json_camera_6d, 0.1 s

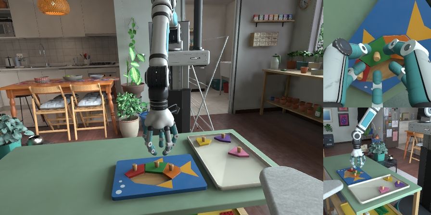R -4 145 702, 3 96 28, -9 28 -96, 43, tips 0 -29 146, 28 -9 147, 17 24 147, -17 24 147, -28 -9 147. Base. Camera 416, -3 -96 -28
{"arm": {"position": [-0.004, 0.145, 0.702], "rotation": [0.995, -0.003, -0.098, -0.094, 0.279, -0.956], "gripper": 0.043, "thumb": [0.000, -0.029, 0.146], "index": [0.028, -0.009, 0.147], "middle": [0.017, 0.024, 0.147], "ring": [-0.017, 0.024, 0.147], "little": [-0.028, -0.009, 0.147]}, "base": [0.000, 0.000, 0.000]}

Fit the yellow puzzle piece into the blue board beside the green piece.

{"arm": {"position": [0.030, 0.122, 0.728], "rotation": [0.995, -0.003, -0.101, -0.096, 0.282, -0.955], "gripper": 0.044, "thumb": [0.000, -0.029, 0.147], "index": [0.028, -0.009, 0.147], "middle": [0.017, 0.024, 0.146], "ring": [-0.017, 0.025, 0.147], "little": [-0.029, -0.009, 0.147]}, "base": [0.000, 0.000, 0.000]}
